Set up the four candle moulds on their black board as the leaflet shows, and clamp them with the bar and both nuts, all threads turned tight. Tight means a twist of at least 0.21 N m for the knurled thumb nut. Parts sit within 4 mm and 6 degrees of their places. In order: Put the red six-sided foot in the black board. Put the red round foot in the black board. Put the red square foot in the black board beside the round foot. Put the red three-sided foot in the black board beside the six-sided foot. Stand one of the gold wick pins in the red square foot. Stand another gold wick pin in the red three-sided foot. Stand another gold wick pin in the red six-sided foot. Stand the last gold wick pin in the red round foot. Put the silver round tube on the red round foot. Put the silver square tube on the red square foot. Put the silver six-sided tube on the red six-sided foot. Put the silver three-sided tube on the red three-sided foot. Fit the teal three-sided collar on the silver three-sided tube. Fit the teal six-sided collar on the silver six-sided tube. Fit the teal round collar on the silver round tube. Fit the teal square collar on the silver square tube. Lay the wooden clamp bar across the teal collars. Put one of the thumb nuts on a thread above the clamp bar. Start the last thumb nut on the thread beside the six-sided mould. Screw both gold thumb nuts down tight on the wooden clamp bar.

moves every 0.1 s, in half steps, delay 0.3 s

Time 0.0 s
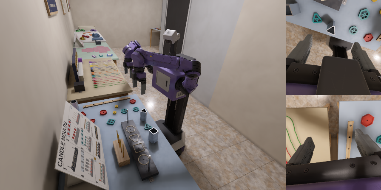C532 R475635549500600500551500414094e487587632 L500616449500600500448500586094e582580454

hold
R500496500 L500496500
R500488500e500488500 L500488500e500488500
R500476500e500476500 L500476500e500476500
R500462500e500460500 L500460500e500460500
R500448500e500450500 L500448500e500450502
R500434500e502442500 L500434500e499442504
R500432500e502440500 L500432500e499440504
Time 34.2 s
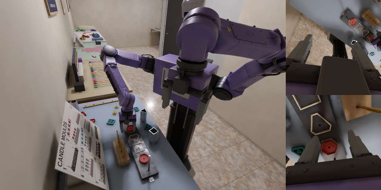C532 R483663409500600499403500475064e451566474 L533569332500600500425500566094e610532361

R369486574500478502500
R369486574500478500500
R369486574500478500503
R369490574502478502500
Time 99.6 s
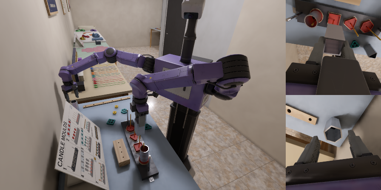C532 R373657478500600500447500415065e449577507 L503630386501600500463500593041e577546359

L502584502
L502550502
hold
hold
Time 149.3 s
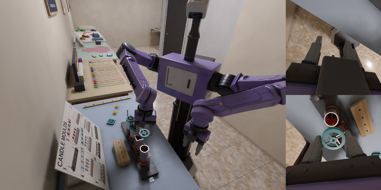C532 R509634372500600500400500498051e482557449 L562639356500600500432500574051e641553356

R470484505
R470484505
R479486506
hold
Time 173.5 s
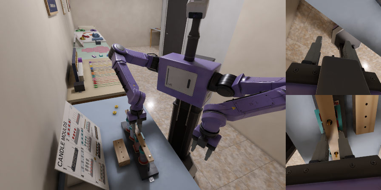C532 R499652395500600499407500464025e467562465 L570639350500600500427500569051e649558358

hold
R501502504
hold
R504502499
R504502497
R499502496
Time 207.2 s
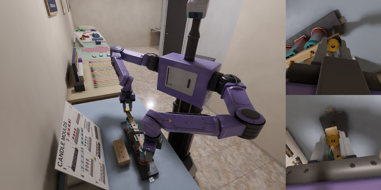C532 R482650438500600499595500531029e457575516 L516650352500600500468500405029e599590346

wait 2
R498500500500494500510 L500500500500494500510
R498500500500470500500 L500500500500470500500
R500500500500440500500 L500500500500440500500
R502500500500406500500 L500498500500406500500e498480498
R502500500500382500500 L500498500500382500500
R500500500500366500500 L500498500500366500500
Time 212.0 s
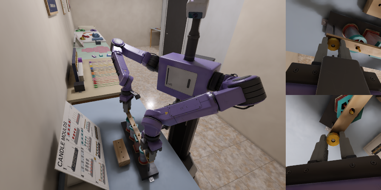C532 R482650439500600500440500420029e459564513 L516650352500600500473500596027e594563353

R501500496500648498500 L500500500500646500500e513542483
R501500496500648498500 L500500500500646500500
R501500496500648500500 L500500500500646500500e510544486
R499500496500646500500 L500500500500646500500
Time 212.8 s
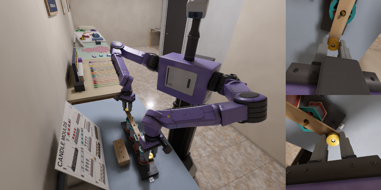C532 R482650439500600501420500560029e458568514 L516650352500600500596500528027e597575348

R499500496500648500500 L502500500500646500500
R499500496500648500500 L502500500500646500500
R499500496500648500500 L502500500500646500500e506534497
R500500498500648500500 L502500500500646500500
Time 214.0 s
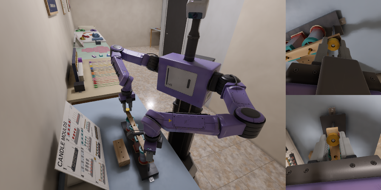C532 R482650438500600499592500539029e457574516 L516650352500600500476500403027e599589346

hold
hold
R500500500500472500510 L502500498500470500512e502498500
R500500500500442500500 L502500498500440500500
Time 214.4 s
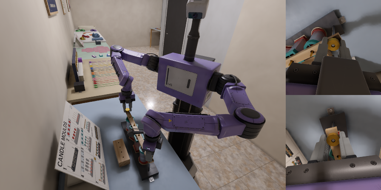C532 R482650438500600499595500532029e457574516 L516650352500600500468500405027e599589346

R500500500500406500500 L500500500500404500500
R500500500500380500500e501492496 L500500502500380500500e496474501
R500500500500364500500 L498500502500364500500
R500500500500358500500 L500500502500358500500e498470502
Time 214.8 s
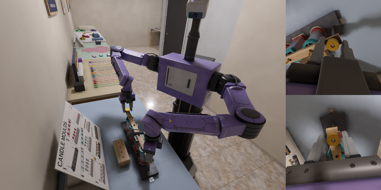C532 R482650438500600500591500542039e457574516 L516650352500600500479500402039e600589346

R500500500500356500500 L500500500500356500500
R500498500500354500500 L502500498500354500500e492470503
R500498500500354500500 L502498500500354500500
R500498500498354500500 L500498500500354500500e495466505
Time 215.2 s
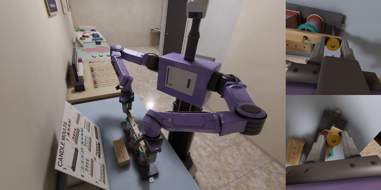C532 R482650438501600500545500589039e457572515 L516650352500600500545500411039e599584347

R500500500498354500500 L500500500500354500500
R500500500498354500500 L500500500500354500500e491466508
R500500500500354500500 L500498500500354500500
R500500500500354500500 L500500500500354500500e492464510
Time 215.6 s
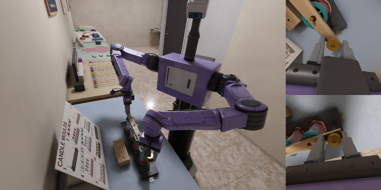C532 R482650438501600500469500595039e457570514 L516650352500600500595500468039e598579347

R500498500500354500500 L500498500500354500500
R500498500498354500500 L500500500500354500500e490464512
R500498502498354500500 L500498500500354500500
R502500502500354500500 L502500500500354500500
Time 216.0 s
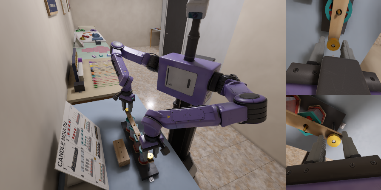C532 R482650438500600500411500546039e458568514 L516650352500600500590500544039e597573349

R500500500500354500500 L502500500500354500500e487462517
R500500500500354500500 L502500498500354500500
R500500500500354500500 L500500500500354500500
R500498500498354500500 L500498500500354502500e484458523
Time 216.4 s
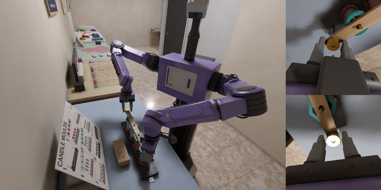C532 R482650438500600500405500470039e458565513 L516650352500600500532500595039e595567351

R500498500500354500500 L500498500500356502500
R500498500500354500500 L500498500500356500500e482462526
R500500500500354500500 L500500500500354500500
R500500500500354500500 L500500498500354500500
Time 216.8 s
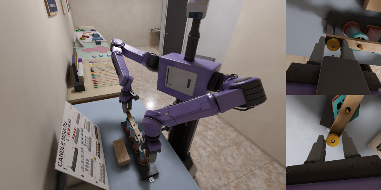C532 R482650438500600500454500411039e459563512 L516650352500600500456500590039e592561354

R500500500500354500500 L500500498500354500500e474460537
R500500500500358500500 L500498500500356500500
R500498500500370500500 L500498500500370500500e478468534
R500498500500394500461 L500498500500394500461
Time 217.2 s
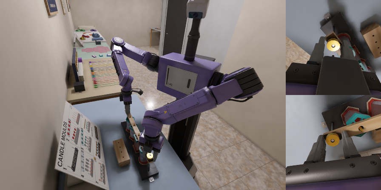C532 R482650438500600500539500408039e460560511 L516650352500600500403500523039e588553360

R500500500500452500500 L500500498500454500500
R500500500500516500500 L502500500500516500500
R502500500500574500500e495514507 L500500500500576500500e518520476
R502500500500612500500 L500500500500612500500
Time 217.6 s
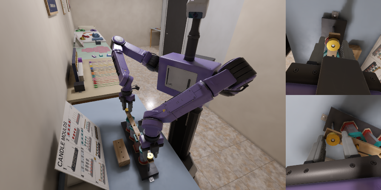C532 R482650438500600500585500447039e461558511 L516650352500600500407500463031e585549364

R502500500500632500500 L500500500500634500500e529538460
R502500500500642500500 L500500500500642500500
R502500500500646500500 L500500500500644500500e529546460
R504500499500648500500 L502500500500644500500
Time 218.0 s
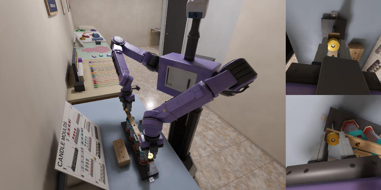C532 R482650438500600500572500431028e460559511 L516650352500600500401500484027e586551363

R504500497500648500500 L502500500500646500500
R504500497500648500500 L502500500502646500500e521544472
R504500497500648500500 L502500500502646500500
R502500498498648500500 L502500500502646500500e518548474
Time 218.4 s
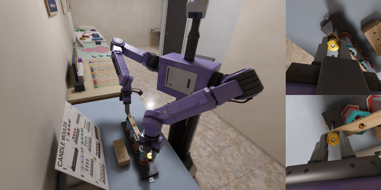C532 R482650438500600500504500400028e459562512 L516650352500600499418501557027e590557357

R502502498498646500500 L502500500500646500500
R500502498498646500500 L502500500500646500500
R500502498500646500500 L502500500500644500500e515546481
R500502498500646500500 L502500500500644500500
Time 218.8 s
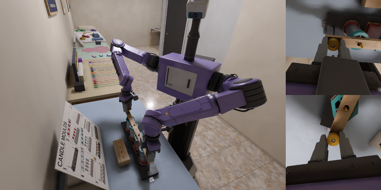C532 R482650438500600500432500427027e459564513 L516650352500600499482500598027e594563353

R500502498500646500500 L502500498500646500500
R500502498500648500500 L502500498500646498500e508542488
R500502498500648500500 L502502498500646498500
R500502498500648500500 L502502498500646498500
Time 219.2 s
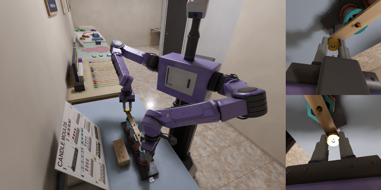C532 R482650438500600500400500496027e458566513 L516650352500600500556501583027e596570350

R502502498500646500500 L502502498500646500500e509536492
R502502498500646500500 L502502498500646500500
R502502498500646500500 L502502498500646500500e505536495
R502502498500646500500 L502502498500646500500e505538495
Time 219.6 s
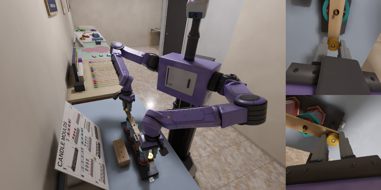C532 R482650438500600500426500568027e458568514 L516650352500600500598500519027e598576348

R502502498500646500500 L502502498500646500500
R502502498500646500500e498508498 L500502498500646500500e504536497
R502502498500646500500 L500502498498646500500
R502502498500644500500e498506500 L500502498498644500500e502536500
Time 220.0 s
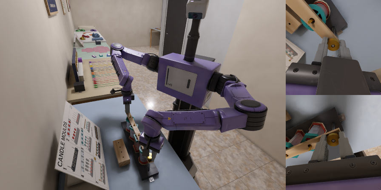C532 R482650438500600500495500600027e457571515 L516650352500600500583500444027e599581347

R502502498500632500500e496518503 L500502498498630500500
R502502498500612500500 L500502498498610500500
R501502496500576500500 L500502498500576500500
R501502496500544500500
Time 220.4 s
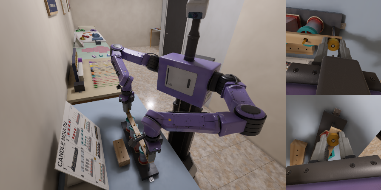C532 R482650439500600500574500568027e457573515 L516650352500600500510500401027e599588346

hold
hold
hold
hold
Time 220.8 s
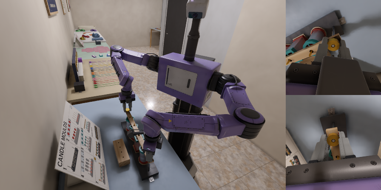C532 R482650439500600500594500534027e457574516 L516650352500600500471500404027e599590346

R500500498
hold
hold
hold
R500500498500500500500
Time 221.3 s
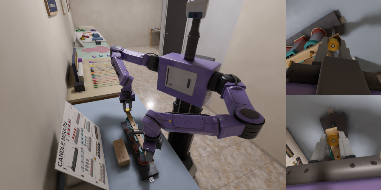C532 R482650439500600500595500531027e457574516 L516650352500600500469500405027e599590347

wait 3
R500500498500494500512 L500502498498496500512
R500500498500470500500 L500502498498472500500
R502502498500440500500 L500500500500442500500
R502502500500406500500 L500498502500408500500e500480498
R502500500500382500500 L502498502500382500500
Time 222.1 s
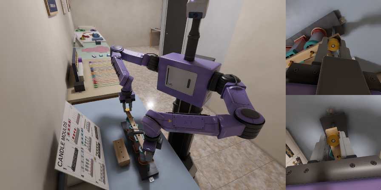C532 R482650438500600500595500531039e457575516 L516650352500600500469500405038e599590347

R500500500500366500500 L500498500500366500500
R500500500500358500500 L500500500500358500500e498468502
R500500500500356500500 L500500500500354500500
R500500500500354500500 L500500500500354500500e494472503
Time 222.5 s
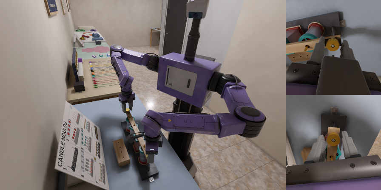C532 R482650438500600500575500566039e457573515 L516650352500600500509500400039e599587347

R500498500500354500500 L500498500500354500500
R500500500500354500500 L500500500500354500500
R500500502500354500500 L500500500500354500500e495464507
R500500500500354500500 L500500500500354500500
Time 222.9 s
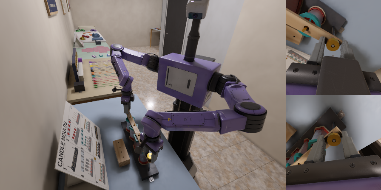C532 R482650438500600500508500600039e457571515 L516650352500600500575500434039e598582347

R498500502498354500500 L500500500500354500500e491470508
R500500502500354500500 L502498500500354500500
R500500502500354500500 L502500500500354500500
R500500500500354500500 L500500500500354500500e490462512
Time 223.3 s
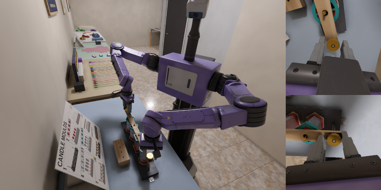C532 R482650438500600500435500576039e458569514 L516650352500600500600500507039e597576348

R500498500500354500500 L500500500500354500500
R500500500500354500500 L500500498500354500500e488464514
R500500500498354500500 L500500500500354500500
R500500500500354500500 L502498500500354500500e485462519
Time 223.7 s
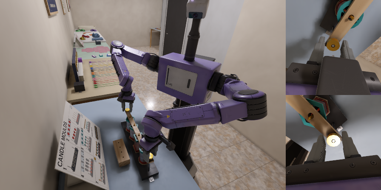C532 R482650438500600500400500508039e458566513 L516650352500600500566500575039e596570350

R500500500500354500500 L500498500500356500500
R500500500500354500500 L500498500500356500500
R500498500500354500500 L500500500500356500500e480460526
R500498500500354500500 L502500498500354500500
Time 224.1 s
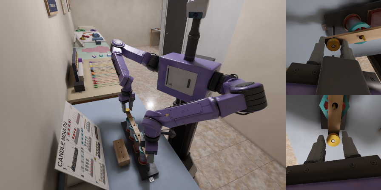C532 R482650438500600500424500436039e459564513 L516650352500600500494500600039e594564352

R500500500500354500500 L502500500500354500500e479462528
R500500500500354500500 L500498500500354500500
R498500500500354500500 L500498500500354500500
R500500500500358500500 L500498498500356500500e475462539
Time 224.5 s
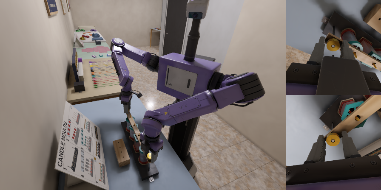C532 R482650438500600500491500400039e460561512 L516650352500600500425500567039e591558356

R500500502500370500500 L500500498500370500500
R500500502500394500461 L500500498500394500461
R500498500500452500500 L500500500500454500500
R500500500500518500500 L500500500500518500500e507504493
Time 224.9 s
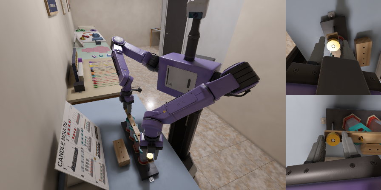C532 R482650438500600500564500423039e460559511 L516650352500600500400500494039e586551362

R498500500500578500500 L500500500498578500500
R498500500500616500500e493516507 L500500500500616500500e528532462
R500500500500636500500 L500500500500636500500
R500500500500646500500 L500500500500646500500e533542457
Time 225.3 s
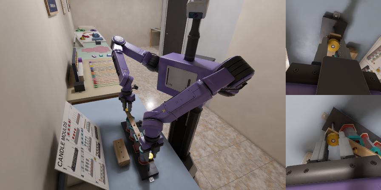C532 R482650438500600500587500451027e461558511 L516650352500600500409500459027e584549365

R500500500500650500500 L500500502500648500500
R500500500500650500500 L500500502500648500500e530548462
R500500500500650498500 L502500502500648500500
R500500500500650498500 L502500500502650500500
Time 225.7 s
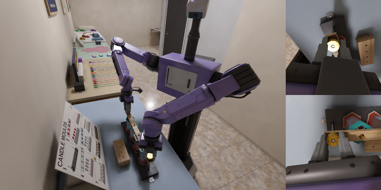C532 R482650438500600500539500408027e460561512 L516650352500600500403500523027e588554360

R500500500500650498500 L502500500502650500500e522544474
R500500500500650500500 L502500500500650500500
R500500500500650500500 L502500500500650500500e518548476
R500500500500650500500 L502500500500650500500
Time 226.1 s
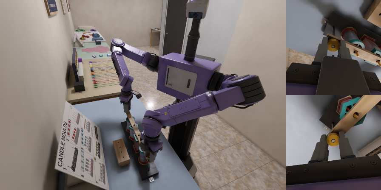C532 R482650439500600500461500408027e459563513 L515650352500600499449500586027e592561354

R500500500500650500500 L502500500500650498500
R500500500500650500500 L502500498500650498500e514542485
R498500500500650498500 L502500498500650498500
R498500500500648498500 L502500498500648498500e512544488
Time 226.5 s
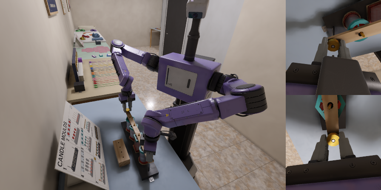C532 R482650439500600500407500464027e458565513 L515650352500600500527501596027e595567351

R498500498500642498500 L502500498500640500500
R498500498500632498500 L502500498500630500500
R498500498500618500500 L502500498500618498500e507528495
R498500500500608500500 L501500496500608500500
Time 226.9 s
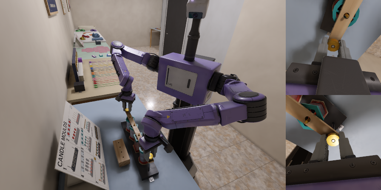C532 R482650439500600500409500542027e458568514 L516650353500600500588500547027e597574349

R498500500500602500500 L501500496500600500500
R498500500500598500500 L501500496500596500500e503526495
R498500500500596500500 L501500496498596500500
R498500500500596500500 L499500496498596500500
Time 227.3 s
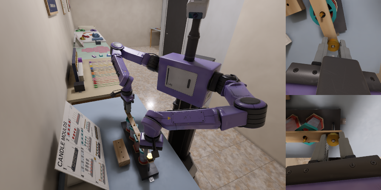C532 R482650439500600500455500589027e458570515 L516650353500600500598500483027e598579347

R498500500500596500500 L499500496498596500500e504526497
R498500500500596500500 L499500496498594500500
R498500500500596500500 L500500498498594500500
R498500500500596500500 L500500498498596500500
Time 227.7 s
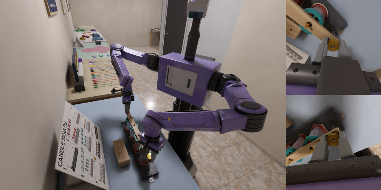C532 R482650438500600500505500600027e457571515 L516650352500600500577500436027e599582347

R498500500500596500500 L500500498498596500500e502522498
R498500500500594500500 L500500498500596500500
R500500500500476500500 L500500500500478500500
hold
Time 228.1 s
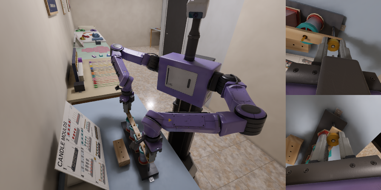C532 R482650438500600500553500585027e457572515 L516650352500600500537500407027e599585347

hold
hold
hold
hold
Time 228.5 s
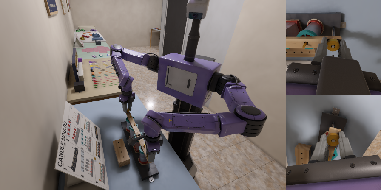C532 R482650438500600500564500577027e457573515 L516650352499600500524500403028e599586346

hold
hold
hold
hold
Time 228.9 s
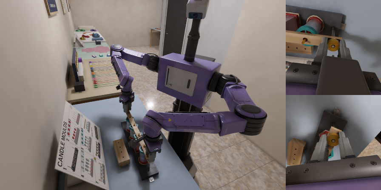C532 R482650438500600500556500583027e457573515 L516650352500600500532500405027e599585347

R500500500500474500512
R500500500500444500500
R500500500500410500500
R500500500500386500500
R500500500500370500500
